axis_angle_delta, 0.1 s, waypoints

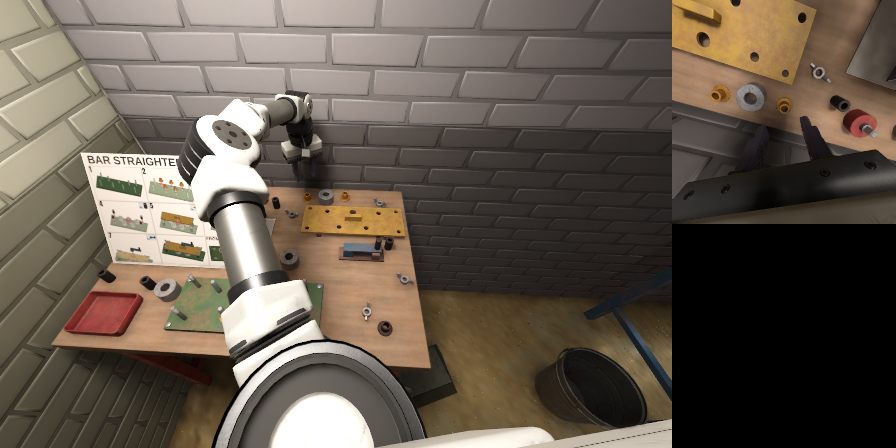R 906 3 113, 0 0 -100, -34 94 0, 45. Base. Camera 247 -10 629, 64 -9 -76, -13 -99 0

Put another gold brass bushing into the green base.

position: 0.1 0.1 -3.2; rotation: 0.37 0.26 0.89 0.8
base: 0.0 0.0 0.0
